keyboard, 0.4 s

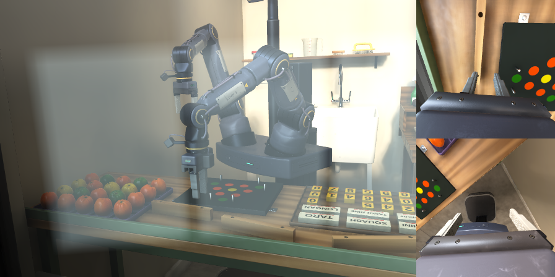R -97 194 1519, 0 100 0, -59 0 81, 110. L -42 370 1051, 1 100 0, 44 0 90, 37. Base. Camera 443, -1 20 98, 100 5 0

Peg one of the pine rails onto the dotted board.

R> a1 L> a44 f12 w2
